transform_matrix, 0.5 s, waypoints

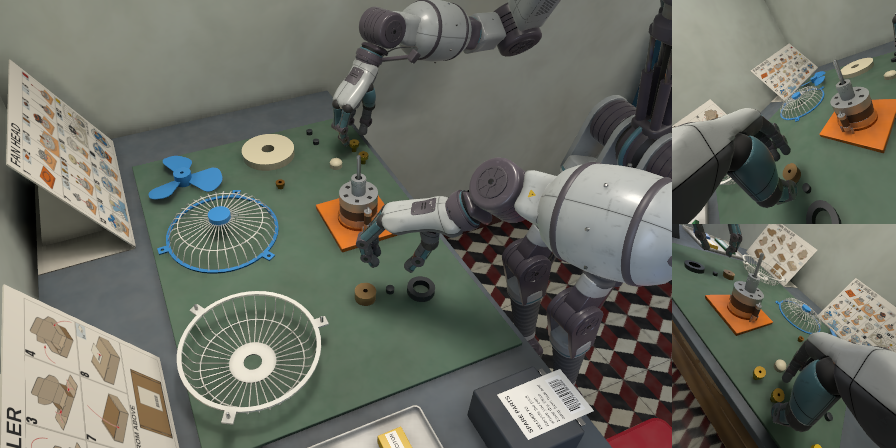R 453 -362 59, 0 1 -100, 93 36 0, 23, tips 21 28 153, 22 88 154, 8 54 93. L 582 84 103, 17 -12 -98, -82 53 -21, 44, tips 21 -26 153, 34 -90 154, 9 -90 154. Base. Camera 943 701 844, -28 -68 -68, -92 40 -2
right matrix: -0.362 0.932 -0.005 0.453 0.932 0.362 0.008 -0.362 0.009 -0.001 -1.000 0.059; gripper: 0.023; thumb: 0.021 0.028 0.153; index: 0.022 0.088 0.154; middle: 0.008 0.054 0.093
left matrix: -0.547 -0.819 0.173 0.582 -0.837 0.534 -0.117 0.084 0.003 -0.209 -0.978 0.103; gripper: 0.044; thumb: 0.021 -0.026 0.153; index: 0.034 -0.090 0.154; middle: 0.009 -0.090 0.154
base: 0.000 0.000 0.000

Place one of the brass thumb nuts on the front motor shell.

right matrix: -0.361 0.932 -0.003 0.453 0.932 0.361 0.007 -0.363 0.008 0.000 -1.000 0.043; gripper: 0.022; thumb: 0.021 0.030 0.153; index: 0.022 0.088 0.155
left matrix: -0.546 -0.820 0.171 0.582 -0.838 0.534 -0.116 0.084 0.004 -0.207 -0.978 0.103
